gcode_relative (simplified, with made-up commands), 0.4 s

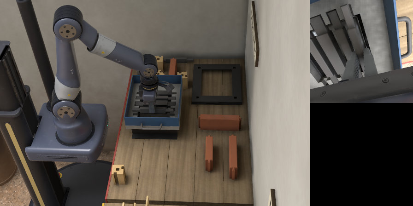R 382 68 131, -1 0 -100, 1 -100 0, 12. Base. Camera 642 -1259 1465, -13 71 -69, 99 11 -8

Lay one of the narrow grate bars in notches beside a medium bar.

G91 G1 X0.2 Y0.8 Z-4.7 A0.0 B0.0 C0.0 S0.0
